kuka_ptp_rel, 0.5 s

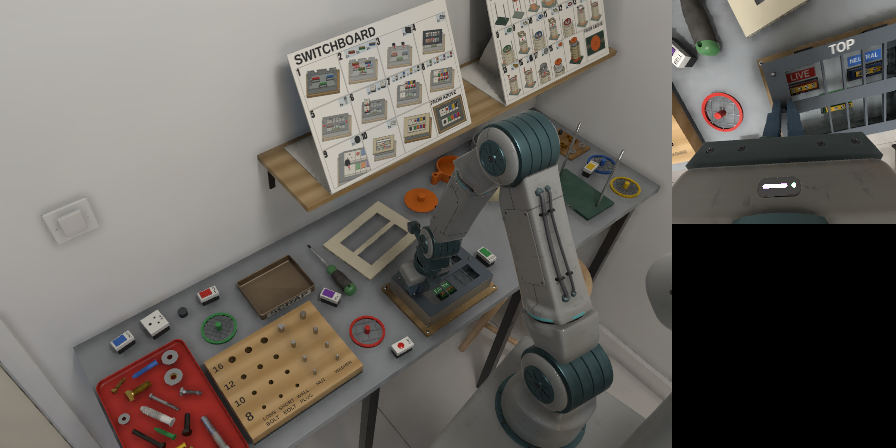R joints 18 31 1 135 13 1 -10, 439 -111 76, 20 -5 -98, -34 -94 -2, 8. Torso joints 552. Base. Camera 13 599 1182, 47 -49 -74, -72 -70 0

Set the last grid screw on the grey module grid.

PTP_REL {A1 -0.14, A2 -0.07, A3 -0.07, A4 -0.02, A5 0.01, A6 0.06, A7 0.07}
GRIP(0.0)
